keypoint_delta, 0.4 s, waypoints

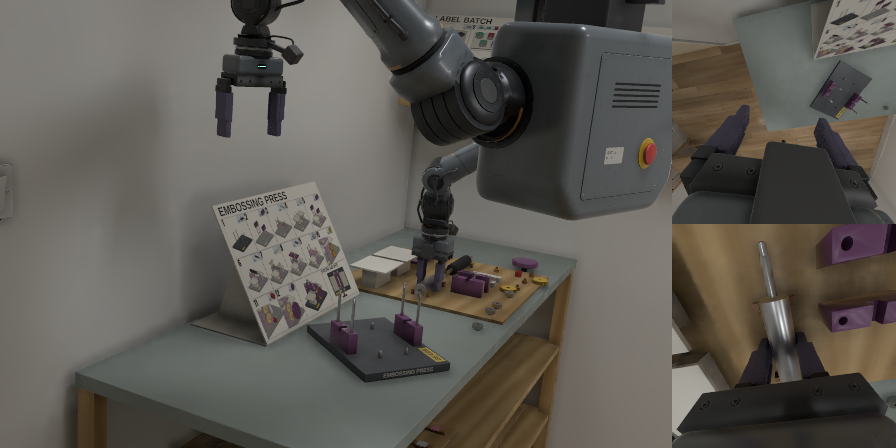R 283 584 1899, 0 100 0, 88 0 -47, 36. L -136 159 1340, 0 100 0, 75 0 66, 94. Base. Camera 1459, 2 23 97, 100 -8 0

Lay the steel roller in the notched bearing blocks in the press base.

R500489500532500483469500517 B500500500
